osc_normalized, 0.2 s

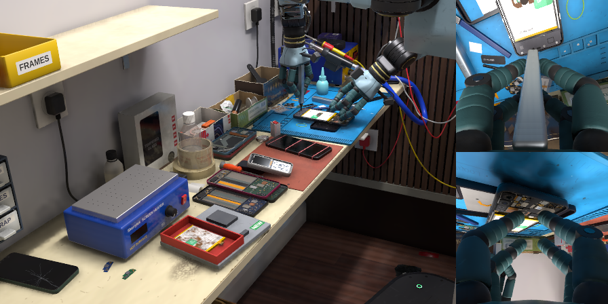R 377 -26 44, 54 47 -70, -65 76 0, 14, tips 19 -16 131, 19 14 131, -19 15 131, -19 -14 131. L 522 -16 77, -1 -3 -100, 8 100 -3, 7, tips 19 13 131, 19 -10 131, -19 -5 130, -19 6 130. Base. Camera -528 1255 645, 66 -62 -42, -70 -71 -5

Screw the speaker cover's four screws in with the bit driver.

[0.000, 0.000, 0.000, 0.000, 0.000, 0.000, 0.69, 0.000, 0.000, 0.000, 0.000, 0.000, 0.000, 0.000, 0.000, 0.000, 0.000, 0.000, 0.000, 0.000, 0.000, 0.000, 0.000, 0.000, 0.000, 1.00, 0.000, 0.000, 0.000, 0.000, 0.000, 0.000, 0.000, 0.000, 0.000, 0.000, 0.000, 0.000, 0.000, 0.000, 0.000]
